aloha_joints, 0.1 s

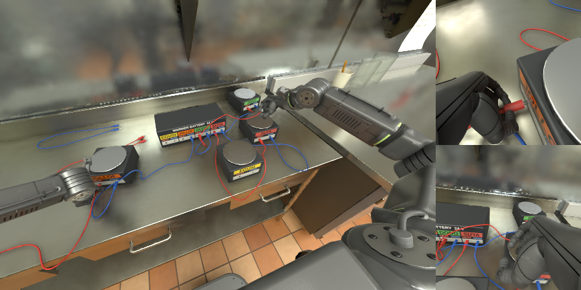R joints 49 77 -41 103 77 -51 54, 560 -359 211, 20 50 -84, 94 -34 3, 8, tips 15 25 91, 15 55 91, 5 36 62, -8 33 56, -18 32 50. L joints 93 50 -122 102 50 -68 163, 556 292 21, 41 -28 -87, -11 -96 26, 1, tips 13 -28 90, 16 -47 91, 5 -38 53, -9 -36 47, -18 -35 43. Torso joints 787. Base. Head -20 45. Camera 129 -29 559, 66 -24 -71, -34 -94 0
[1.619, 0.880, -2.131, 1.785, 0.877, -1.180, 2.852, 0.02, 0.013, -0.028, 0.090, 0.016, -0.047, 0.091, 0.005, -0.038, 0.053, -0.009, -0.036, 0.047, -0.018, -0.035, 0.043, 0.847, 1.345, -0.720, 1.803, 1.344, -0.889, 0.945, 0.10, 0.015, 0.025, 0.091, 0.015, 0.055, 0.091, 0.005, 0.036, 0.062, -0.008, 0.033, 0.056, -0.018, 0.032, 0.050, 0.787, 0.000, 0.000, 0.000, -0.348, 0.784]

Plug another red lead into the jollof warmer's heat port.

[1.613, 0.860, -2.124, 1.756, 0.889, -1.175, 2.844, 0.00, 0.018, -0.050, 0.077, 0.020, -0.028, 0.077, 0.005, -0.038, 0.054, -0.009, -0.036, 0.047, -0.018, -0.035, 0.042, 0.848, 1.340, -0.721, 1.797, 1.343, -0.891, 0.942, 0.10, 0.015, 0.025, 0.091, 0.014, 0.055, 0.091, 0.005, 0.037, 0.062, -0.008, 0.034, 0.055, -0.017, 0.032, 0.050, 0.787, 0.000, 0.000, 0.000, -0.346, 0.784]
